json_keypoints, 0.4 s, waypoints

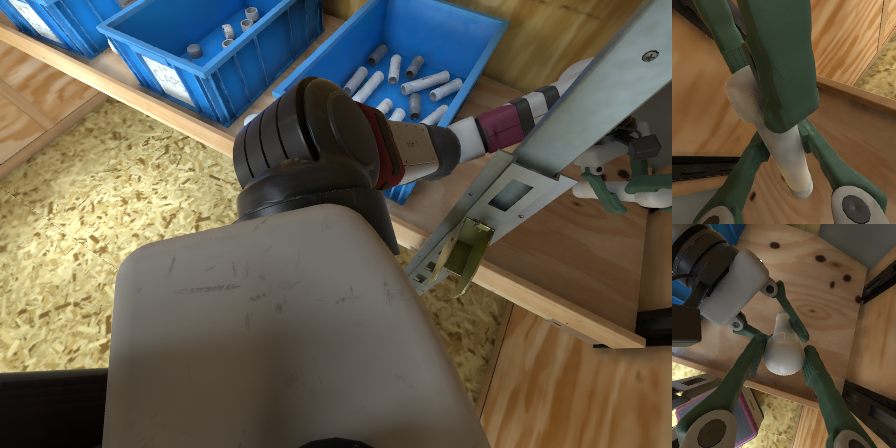R 580 146 254, 24 50 -83, 74 -65 -17, 43. L 601 165 196, 33 -75 -57, -92 -13 -37, 21. Camera 66 60 600, 11 42 -90, 97 -26 0
{"right": {"points": [550.4, 86.1, 353.8, 556.4, 166.6, 259.7, 603.0, 126.0, 248.8]}, "left": {"points": [561.3, 254.9, 264.8, 582.3, 162.1, 188.8, 620.4, 167.5, 204.0]}}

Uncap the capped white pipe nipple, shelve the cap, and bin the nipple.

{"right": {"points": [550.2, 86.0, 353.7, 558.6, 161.7, 257.4, 600.9, 131.0, 251.3]}, "left": {"points": [561.1, 254.8, 265.3, 591.9, 163.3, 193.2, 610.4, 165.9, 200.6]}}
